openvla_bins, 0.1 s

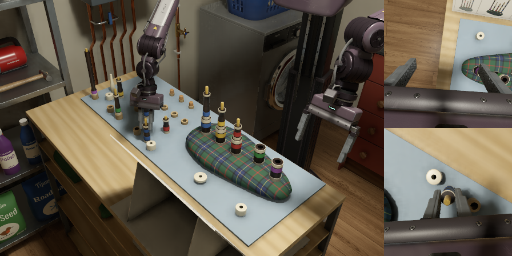R -166 -8 1375, -7 93 35, -96 -15 21, 23. L 322 45 956, -24 89 38, -69 -43 59, 110. Base. Camera 903, 0 -80 -60

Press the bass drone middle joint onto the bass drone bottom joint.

128 128 128 128 128 128 0 128 128 128 128 128 128 255 128 128 128
